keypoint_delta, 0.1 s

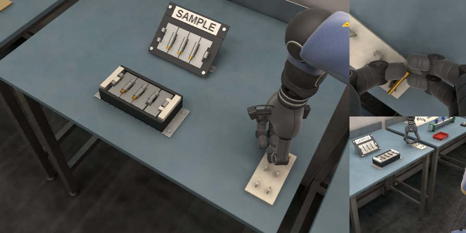R 238 752 456, -6 100 -7, -6 7 100, 0, tips 0 -13 159, 15 8 159, -15 10 161. Camera 776, 1 81 59, 100 -1 0

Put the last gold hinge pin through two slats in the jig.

R500499500t500503497i500499499m500496497
